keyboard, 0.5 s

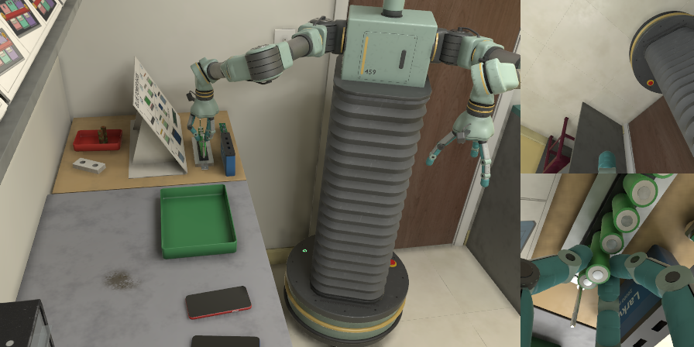R -163 847 1528, -2 100 2, 98 2 17, 10, tips 0 -22 148, 7 5 146, -7 5 146. L 545 670 1101, 0 100 0, -98 0 17, 142, tips 0 82 147, 71 -41 147, -71 -41 147. Base. Camera 929, 2 54 84, 100 -3 0

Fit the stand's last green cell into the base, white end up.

R> f10 x10
